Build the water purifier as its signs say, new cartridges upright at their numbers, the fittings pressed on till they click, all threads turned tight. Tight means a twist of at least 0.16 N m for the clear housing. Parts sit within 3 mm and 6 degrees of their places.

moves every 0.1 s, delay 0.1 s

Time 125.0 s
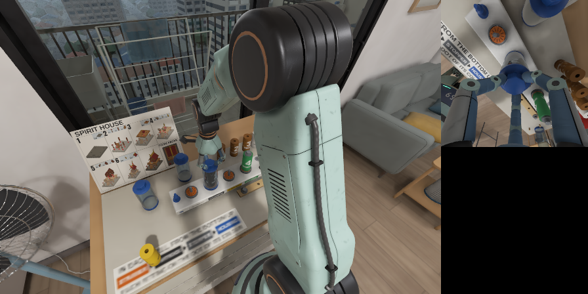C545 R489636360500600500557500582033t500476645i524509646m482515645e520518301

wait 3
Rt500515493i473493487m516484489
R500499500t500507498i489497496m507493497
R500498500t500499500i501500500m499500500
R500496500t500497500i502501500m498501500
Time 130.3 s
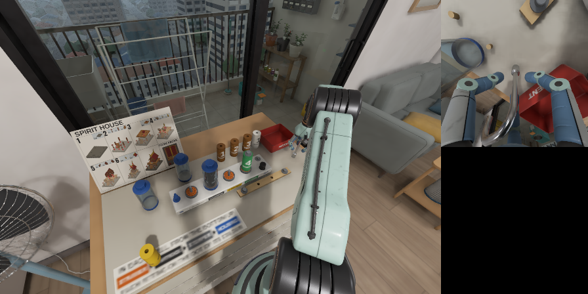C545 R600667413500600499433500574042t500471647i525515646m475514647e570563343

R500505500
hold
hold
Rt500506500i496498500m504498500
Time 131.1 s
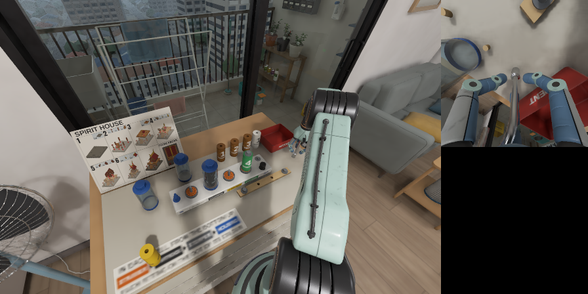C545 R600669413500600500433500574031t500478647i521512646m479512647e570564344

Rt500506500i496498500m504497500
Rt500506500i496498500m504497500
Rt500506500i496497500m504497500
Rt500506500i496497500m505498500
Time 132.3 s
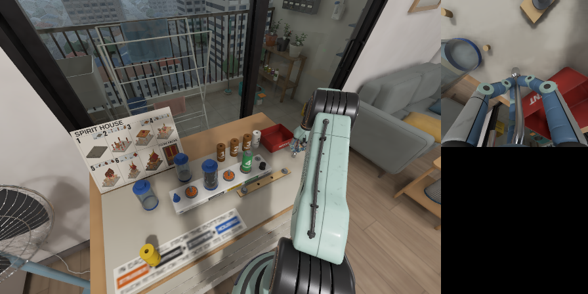C545 R600669413500600500433500574004t500494647i512506646m491505647e570564343

Rt500520486i474486481m524487481
R499497501500501500500t500522485i471485478m526486478
R499487501t500523484i470483476m527490479
R498476502t500525482i468481473m530491477
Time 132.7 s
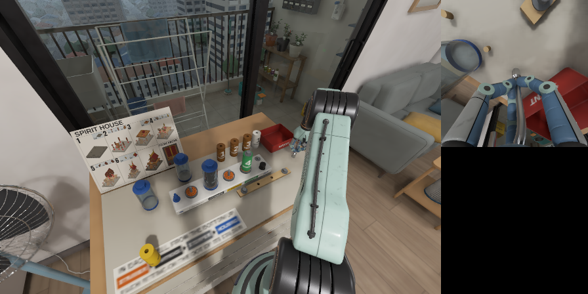C545 R600669413500600499433501575000t500496646i510507646m492500644e570564344

R491472499t500526481i468479471m531490475
R481477496t500523483i476484478m529487476
R468481493i475483477m529485474
R458485490t500499502i502498503m502501502
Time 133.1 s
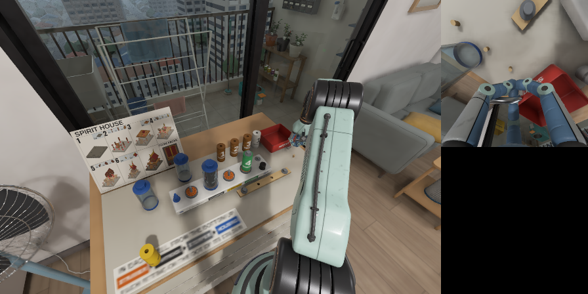C545 R592657412500600500433500575000t500497645i504506643m492502645e565554340

R470491493
R490497497
Ri497497500m506499499
Rt500509495i491494495m512496494
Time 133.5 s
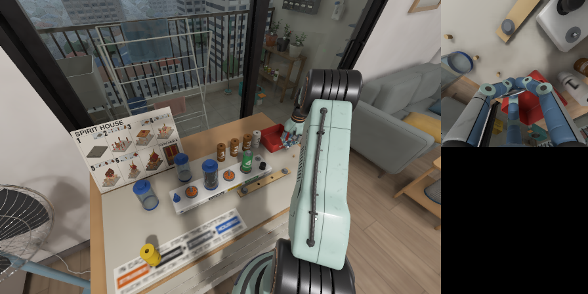C545 R584655409500600500434501575001t500494648i508505647m491503648e560549338

Rt500520487i478487483m525488482
Rt500530479i468481470m535482469
R501498501t500530478i468480469m535481467
R502495502
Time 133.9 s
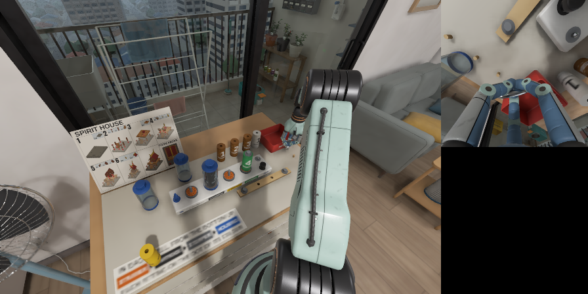C545 R584654410500600500434501575000t500496646i503506645m493503647e560549338

R503492502500501500500
R503491502
R503489502501502500500
R502487502500503500500t500526482i474481475m531483473
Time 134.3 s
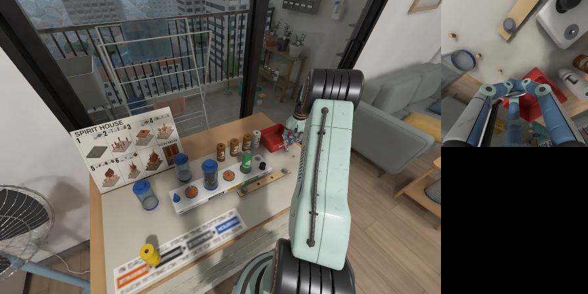C545 R585651410500600500435500576000t500496646i503506645m493503647e561548337

R501484501500505500500t500520487i480485483m525487481
R501482499500507500500t500515491i486488489m519490487
R500479495500512500500t500515492i486489490m519491488
R499476492500518500500
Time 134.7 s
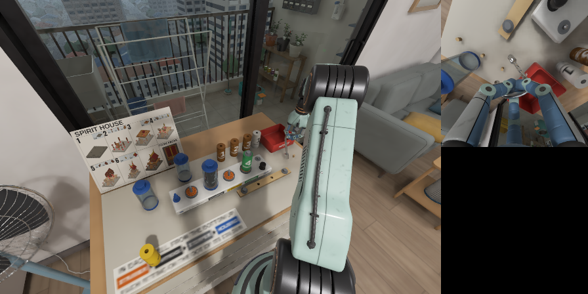C545 R586643410500600500445500583000t500496647i504506646m493503647e560544335

R498477487500524501500t500514491i485488489m519490487
R498480484500529501500t500515490i484488488m520489486
R497484479500534500500t500518489i482486486m522488484
R495486473499540500500t500521487i479485482m526486480
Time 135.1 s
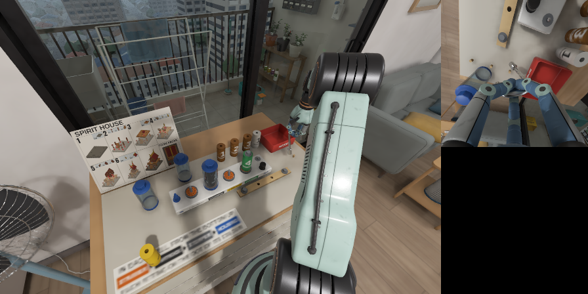C545 R585634403500600501485500599000t500496647i504506646m493503647e558536328

R493488467499547500500t500524484i476483478m529485476
R492491463500552500500t500526482i473481475m531483473
R490494461500554501500t500528479i471480471m534481468
R488496461500555501500t500529478i470479470m535481467
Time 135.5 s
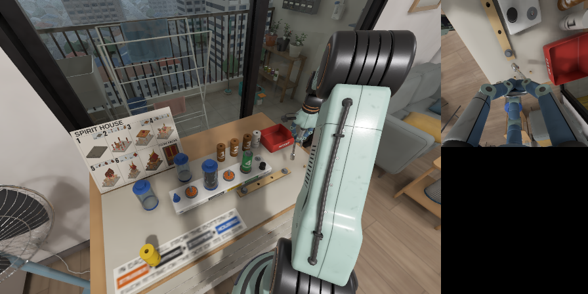C545 R582630387500600501556499583000t500496647i503506645m493503647e554525316

R487499461499555501500i471479470
R487501462499554501500
R487502463499554500500
R486503464499553500500
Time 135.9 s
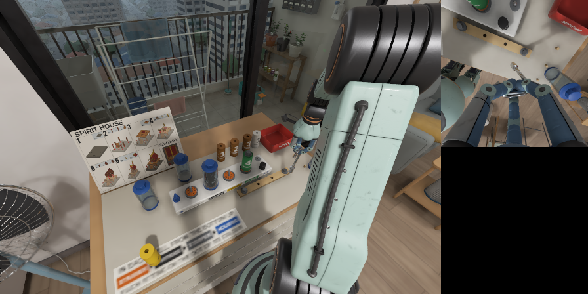C545 R576630370500600500599500514000t500497646i503506645m493503647e550517304

R486503467500550500500
R486504469500547501500
R485505471499545501500
R486506474499542500500
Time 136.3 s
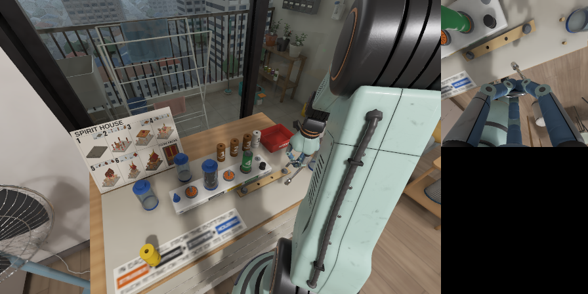C545 R570632356500600500584500445000t500497646i503506645m493503647e546513295

R486507477500538500500
R487509480500534501500
R489510484499529501500
R492510488499523500500
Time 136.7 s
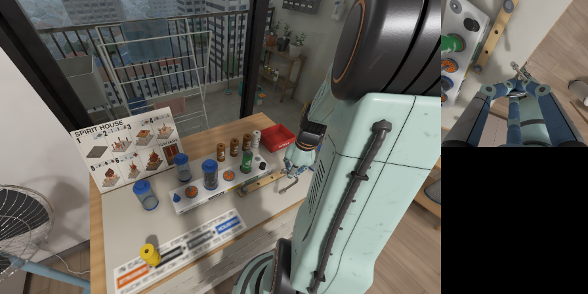C545 R565636347500600500545500411000t500497646i503506645m493503647e543511291

R494510492500518500500
R496510495500513500500
R497509496500510500500
R498509497500508500500
